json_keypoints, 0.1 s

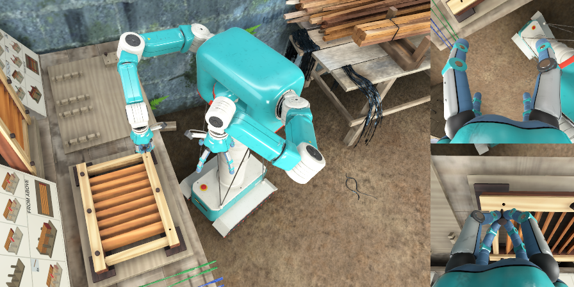R 501 -71 135, -1 0 -100, 91 41 -1, 11, tips 0 -12 123, 12 0 123, 0 12 123, -12 0 123. L 415 237 343, 0 0 -100, 0 -100 0, 126, tips 0 73 123, 73 0 123, 0 -73 123, -73 0 123. Base. Camera 868 643 1253, -43 -40 -81, -73 68 6
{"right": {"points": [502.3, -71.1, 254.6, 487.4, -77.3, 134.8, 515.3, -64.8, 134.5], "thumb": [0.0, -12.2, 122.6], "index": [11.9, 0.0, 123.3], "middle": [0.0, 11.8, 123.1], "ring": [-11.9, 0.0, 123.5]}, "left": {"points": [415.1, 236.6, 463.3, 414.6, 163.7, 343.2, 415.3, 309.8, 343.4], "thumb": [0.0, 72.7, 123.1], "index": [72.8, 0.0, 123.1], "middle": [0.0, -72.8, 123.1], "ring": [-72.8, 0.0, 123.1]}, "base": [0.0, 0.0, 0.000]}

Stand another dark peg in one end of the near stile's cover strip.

{"right": {"points": [504.2, -66.4, 245.8, 494.0, -70.4, 125.8, 512.4, -62.4, 125.7], "thumb": [0.0, -3.4, 118.2], "index": [-2.1, -1.0, 115.4], "middle": [0.0, -0.8, 116.1], "ring": [2.2, -1.0, 116.3]}, "left": {"points": [414.9, 236.2, 463.4, 414.4, 163.3, 343.3, 415.0, 309.4, 343.5]}}
